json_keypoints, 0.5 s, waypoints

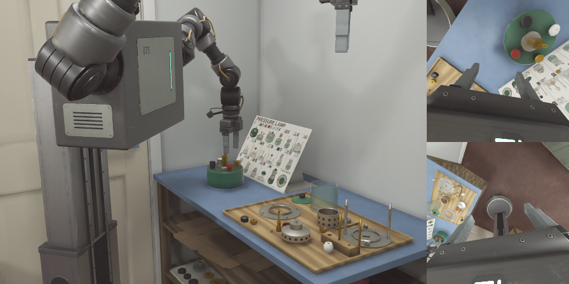R 555 -102 607, 0 0 -100, 0 -100 0, 110. L 125 715 181, 0 0 -100, 18 98 0, 79. Base. Camera 580 -1041 639, -28 93 -23, 96 28 -2
{"right": {"points": [555.3, -102.0, 727.3, 555.2, -37.2, 607.2, 555.3, -167.2, 607.4]}, "left": {"points": [125.7, 714.5, 301.3, 134.2, 763.7, 181.5, 116.5, 666.5, 181.1]}, "base": [0.0, 0.0, 0.000]}

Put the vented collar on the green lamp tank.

{"right": {"points": [555.1, -102.6, 727.3, 555.0, -37.6, 607.4, 555.0, -167.6, 607.3]}, "left": {"points": [298.8, 598.8, 277.0, 307.8, 649.1, 157.1, 289.5, 549.1, 156.9]}, "base": [-0.1, 0.0, 0.000]}
